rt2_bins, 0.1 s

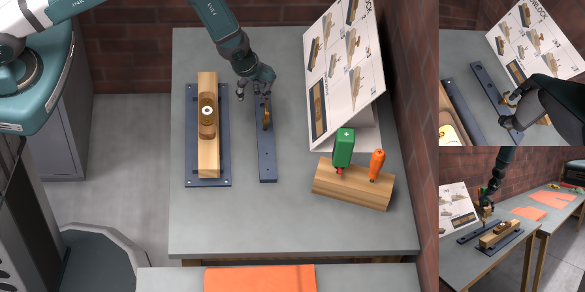R 530 272 159, -21 -12 -97, 85 46 -24, 25, tips 15 19 124, 15 74 126, 6 43 74. Camera 624 -888 1603, -9 56 -82, 99 15 0

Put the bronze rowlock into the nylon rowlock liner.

0 138 129 122 126 132 127 188 128 128 128 128 128 128 128 128 128
